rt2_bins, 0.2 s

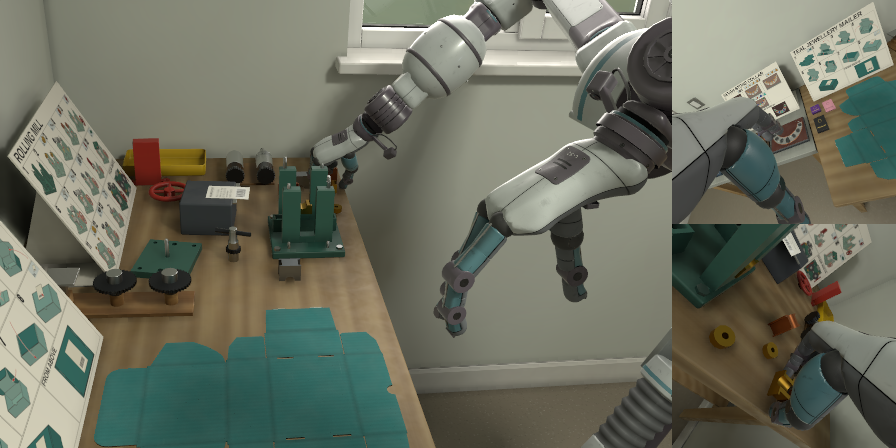R 379 -801 23, -11 -39 -91, 97 -26 -1, 25, tips 21 26 153, 22 90 155, 8 54 92. L 564 209 372, 0 0 -100, -100 0 0, 119, tips 21 13 152, 30 -130 154, 6 -130 154. Base. Camera 952 702 758, -33 -82 -47, -94 34 5

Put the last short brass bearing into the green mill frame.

0 128 128 128 128 128 128 213 128 130 128 129 126 128 128 128 128 128 128 128 128 128 128 0 128 128 128 128 128 128 128 128 128 128 128 128
